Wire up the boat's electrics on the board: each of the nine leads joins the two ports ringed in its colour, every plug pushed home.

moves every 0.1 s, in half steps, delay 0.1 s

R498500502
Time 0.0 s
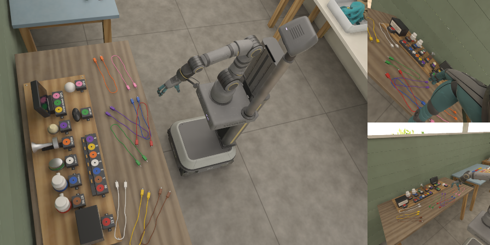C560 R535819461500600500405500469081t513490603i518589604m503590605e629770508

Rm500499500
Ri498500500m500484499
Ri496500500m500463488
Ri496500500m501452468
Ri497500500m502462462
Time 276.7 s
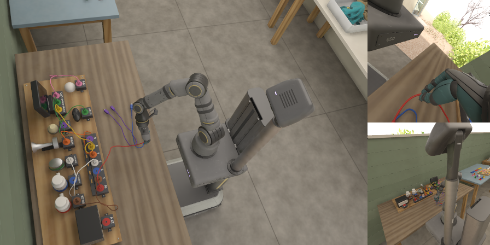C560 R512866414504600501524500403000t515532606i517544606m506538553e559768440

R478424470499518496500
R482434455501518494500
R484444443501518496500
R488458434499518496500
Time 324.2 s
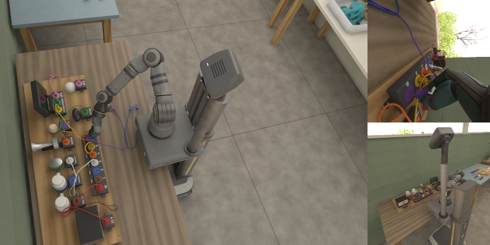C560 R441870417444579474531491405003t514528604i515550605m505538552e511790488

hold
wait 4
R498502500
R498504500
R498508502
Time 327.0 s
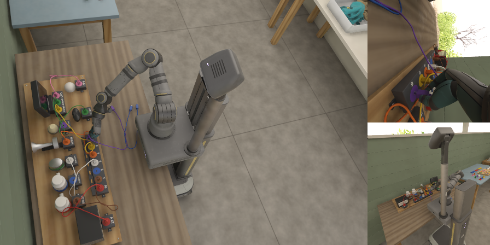C560 R441873417444579474531491406003t515529604i513551605m505538552e510792489

hold
hold
hold
R498502500503500488500
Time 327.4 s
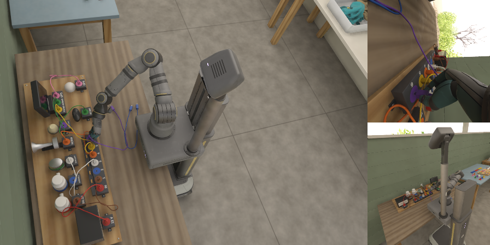C560 R441873417444579474531491406003t515529604i515551605m505538552e510792489

R496502499507498477500
R494502501511496468500
R494502501512496466500
R494500499512496466500t501515495i502484494
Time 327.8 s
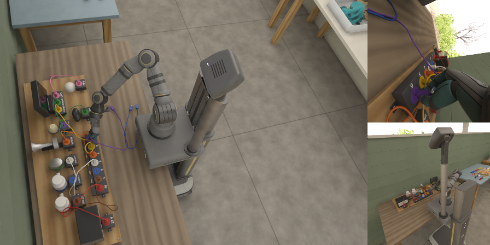C560 R441873417457587477532491406003t514529604i515551605m505538552e506788485

R494502499512498466500
R494500499512498466500
R496500499511498468500
R498500502509498479500
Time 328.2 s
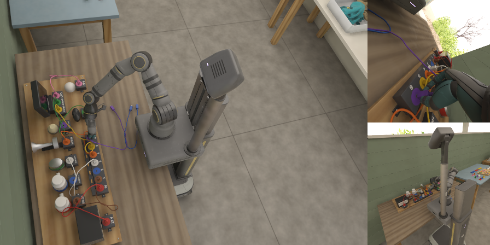C560 R440873417477596483531491405003t511529604i516551605m505538552e498783476

hold
R502502502501500496500
hold
R500500500
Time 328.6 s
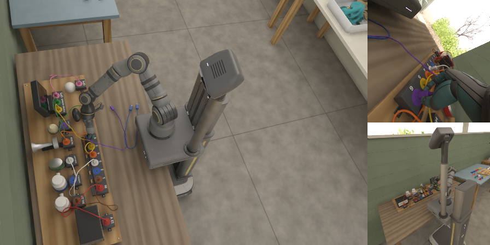C560 R440874417483597485531491405002t510529604i517550605m505538552e495783473

R500502500t504518493i500481492
R500506500t506527487i502473485m500500501
R502512502498500500500t506528486i502472484
R501516504492500498500
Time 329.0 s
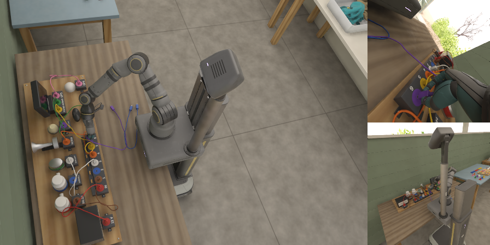C560 R441874417484598485531491405002t508530603i515550605m505538552e494783473

R501518506490500498500i504472485
R501518504496500499500
R502518500502500500500
R500516502498500500500
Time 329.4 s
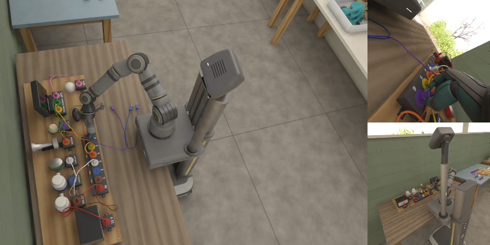C560 R441875418485597481531487406000t505531603i514549604m505538553e494786475

R495518503493500496500
R494516501497500497500
R495516497506500501500
R497516497511500505500
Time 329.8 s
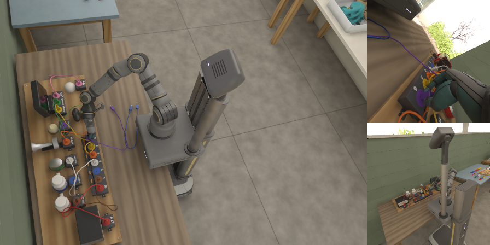C560 R441876418485597479531484406000t504531602i514549604m505538553e494787476

R500516498510500502500
R498510498
R497504497
hold
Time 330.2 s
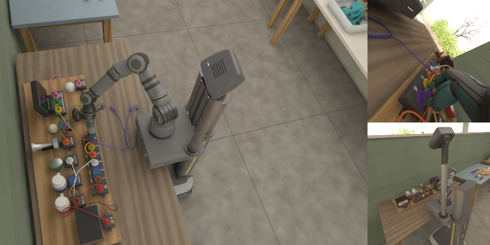C560 R441876418484597484531489406000t504531602i514549604m505538553e494785475

R497504497
hold
hold
R498502500t511524489i504475487
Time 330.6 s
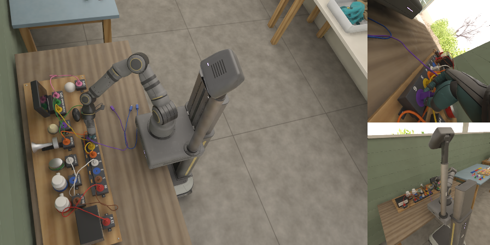C560 R441876418484597484531489406000t504531602i514549604m505538553e494785474

R498498500t510511496i501488495m500500503
R500490500t509495501i499504500m500499505
R502478502502498500500t509489502i499510501m500499508
R506448510505488495500t509489502i499511501m500499508
R511424513509476490500t505491501i499510500m500500506
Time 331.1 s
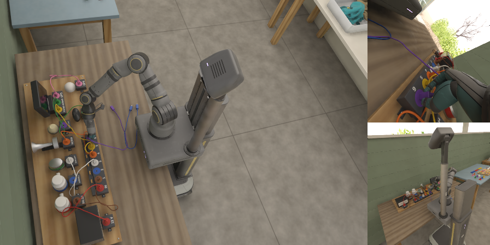C560 R441874418484597484531490406006t510526604i513553605m505537557e495783474

R516420520512458482500t501497500i499503500m500501504
R521434525516446477500
R527452533520438474500t499501500i500498500m500501500
R534468541524436475500m500500499
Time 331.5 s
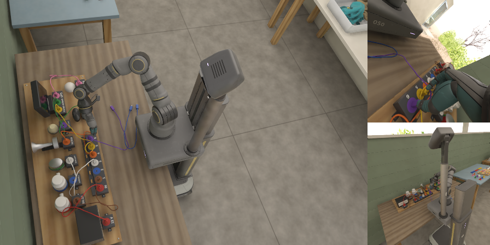C560 R445861421496599489551492414018t514519604i512561605m505537563e495778469

R539482546528434476500
R542494549530434478500
R545506547531434482500
R545512547532436485500
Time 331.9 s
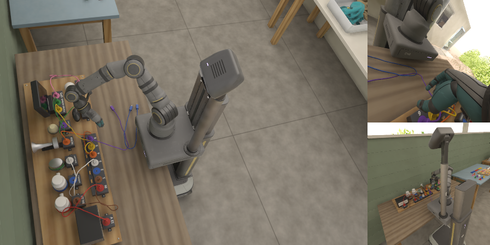C560 R452856430512599507581494441017t513519604i513560605m505537563e490778463

R547516548533434489500
R547520548535434492500
R547522548534434495500
R547524548535434500500
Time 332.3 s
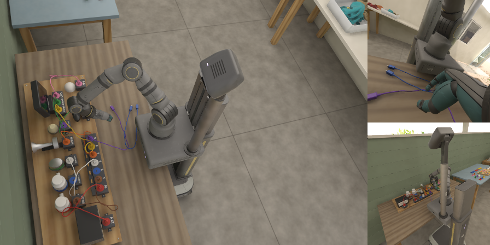C560 R461859440511594533597496478016t513519604i513559605m505537563e489776457

R544528549534434504500
R542530549533434508500
R538536548533434510500e506488481
R534542547530436513500
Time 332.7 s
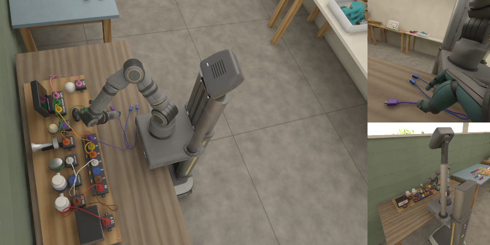C560 R469864451487583555597498525016t513519604i513559605m505537563e491771451

R526548541527438515500
R513550534523446516500
R500552525516462512500
R494550519507478506500
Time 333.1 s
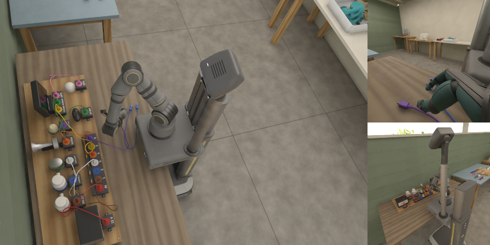C560 R473872458461571558583499556016t513519604i513559605m505537563e488773449

R493534511
hold
hold
hold
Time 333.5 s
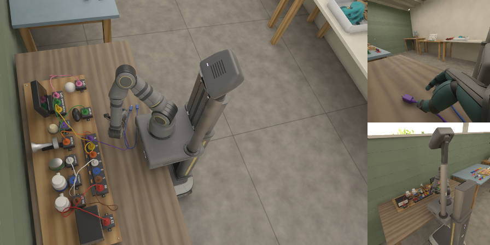C560 R471878460454568557577499564016t513519604i513559605m505537563e483779448

R487510513500502502500
R477520528499504504500
R466532539497504503500
R466538541497504503500e485530527
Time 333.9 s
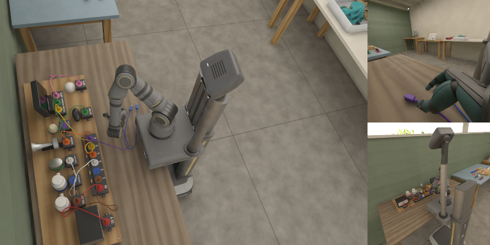C560 R470880462454568557578500563016t513519604i513559605m505537563e482780449

R474534535
R484526523
R492514508
hold
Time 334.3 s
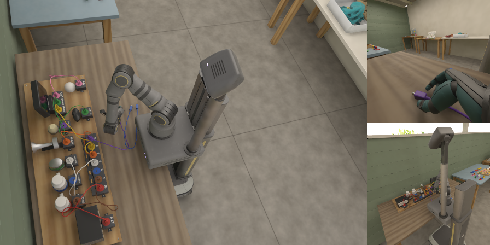C560 R465886469454568557579502561016t513519604i513559605m505537563e479785453

hold
hold
Rt499505500i500495500
hold
Ri500495500
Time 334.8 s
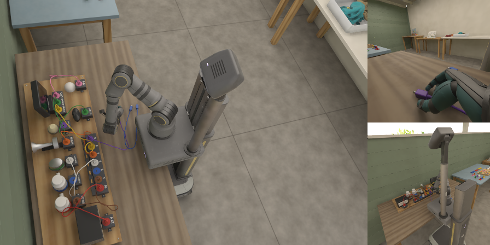C560 R464887469454568557579502561014t513521605i513558605m505537562e479785453

Rt500504500i500495500
Rt500504500i500495500
Rt500504500i500495500
Rt500504500i501495500
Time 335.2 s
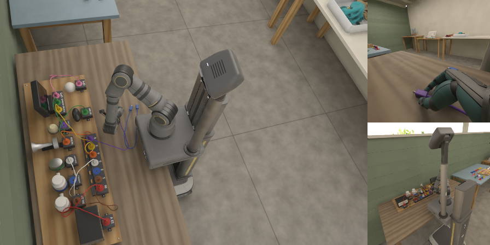C560 R464887469454568557579502561006t513526605i513552606m505537562e479785453

Rt501503499i501496499
Rt501509497i502490496m500500498
Rt502515494i503485493m500500497
R500490502500502500500t501517494i502484494
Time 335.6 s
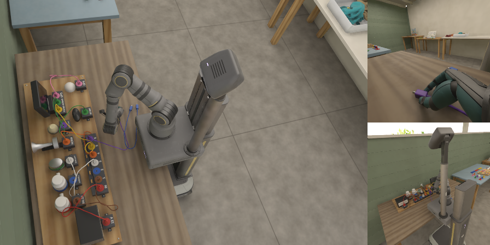C560 R464887469454568557579502561004t513527604i514550605m505537562e479785453

R500476500i502485494m500500497
R498450500491514494500m500500497
R496424501479530485500t502516494
R491406502466546480500m500500497e581428521
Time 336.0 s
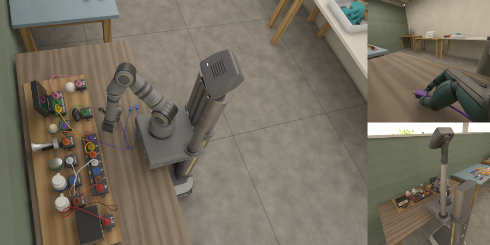C560 R464881469459571557582502557003t512527604i513549605m505537558e482781453

R488402499460552478500
R481402496455554481500
R471404491454554485500m500500498
R462408485453554491500
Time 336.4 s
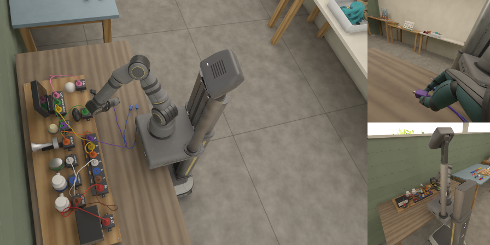C560 R463864468486588546596502527003t512528604i513550605m505537556e496770456

R455416480452554493500
R447424473451554497500m500501498
R438436467452552501500
R432446464452554505500
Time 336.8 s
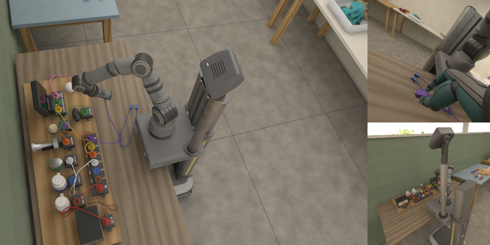C560 R453847462500599515599502487004t512528604i513550605m506538553e498770461

R429456461453554510500
R427466459454554514500
R426476456457554519500
R424486454458554521500
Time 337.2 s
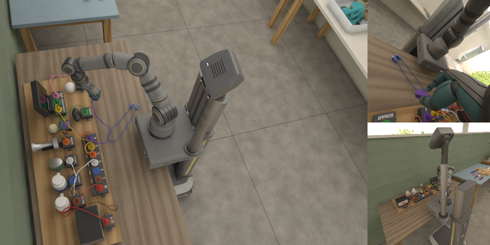C560 R441841454494599489591501458004t512528604i513550605m506538553e495775465

R423498452459554526500
R425510450463554528500e513518534
R427524450466554533500e521514534
R435542454467554536500
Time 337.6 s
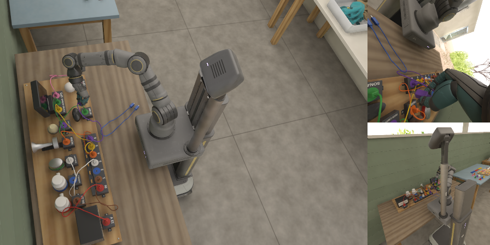C560 R427840445471591471572500430004t512528604i513550605m506538553e495779469

R443562460471554538500
R458582470478548534500
R473602482486536526500
R475608484493520515500e492568545
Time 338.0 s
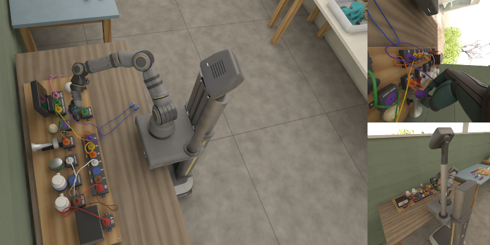C560 R415854438441575471544500410004t512528604i513550605m506538553e500784478

R465602484496510507500
R455576481
R455546481
R466520486t503516495
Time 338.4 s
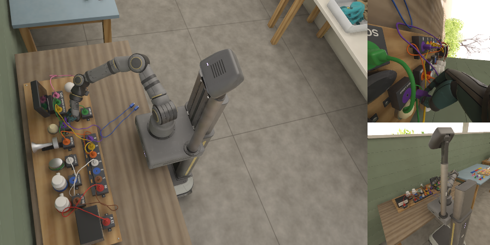C560 R408868435437572472540499408004t512528604i513550605m506538553e493796481

R483506492
hold
hold
hold
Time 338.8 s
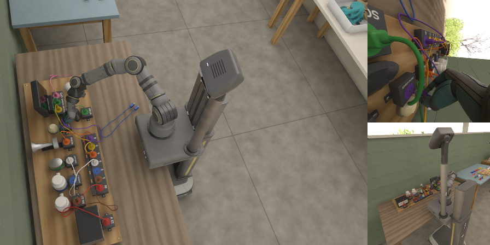C560 R406869434437573472540499408004t513528604i513550605m506538553e491798480

hold
R498502500
R498506500
R498510500
R498512500
R498512500
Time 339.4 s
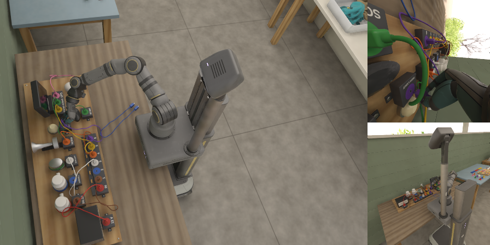C560 R405870434437572472540499408004t513528604i513550605m506538553e491798480

R498512500
R500510500
hold
hold
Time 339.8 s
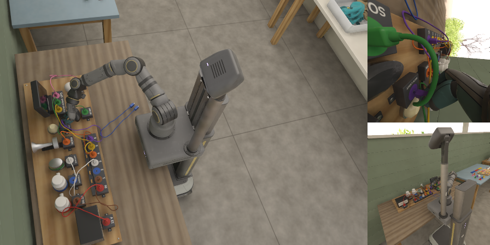C560 R405872434437572472540499408004t513528604i513550605m506538553e490800480

Rt502517494i503484494
hold
hold
R496502499
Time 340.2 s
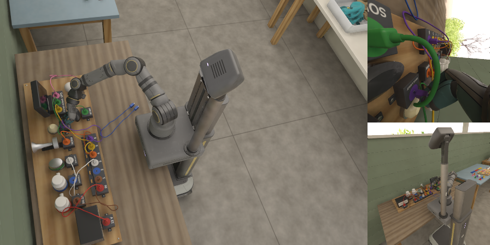C560 R405872434437572472540499408003t512528604i514550605m506538553e490800480

hold
R498504498
R500504498
R502504500
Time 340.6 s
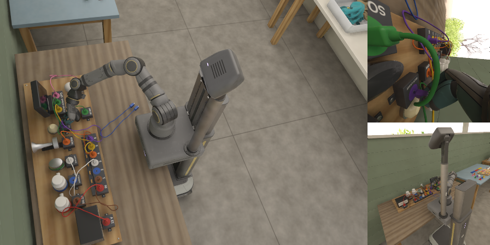C560 R405872434437572472540499408003t512528604i514550605m506538553e490800480

R503502503
R501502504
R497502505
R493504503
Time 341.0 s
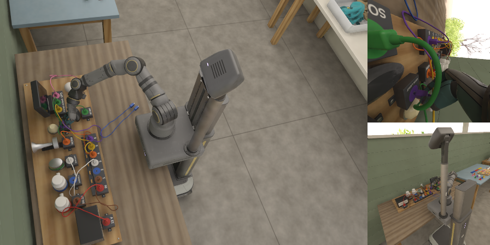C560 R406872434437572472540499408003t511528604i514550605m506538553e491800481

R494504499
hold
R498502500
R500502500
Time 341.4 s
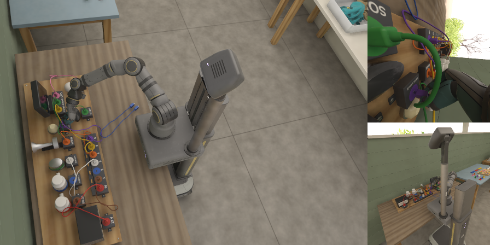C560 R405872434437572472540499408003t512529604i514550605m506538553e490800480

hold
hold
hold
R498504502507500485500
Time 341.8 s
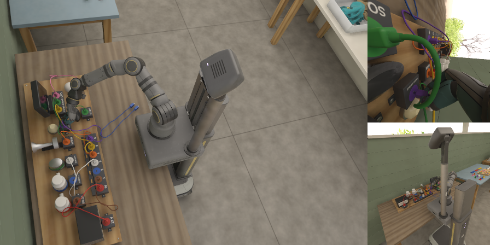C560 R405872434437572472540499408003t512529604i514550606m506538553e490800480

R498504502513500472500
R494502501517500463500
R494502499517500461500
R494502499520500459500
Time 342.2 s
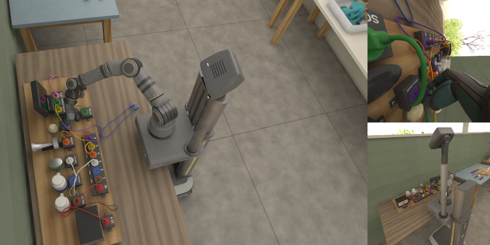C560 R405873434450584477540499408003t511529604i514550606m506538553e484797473

R494504501520500459500
R492502498518500459500
R494502499517500463500
R496502499512500474500
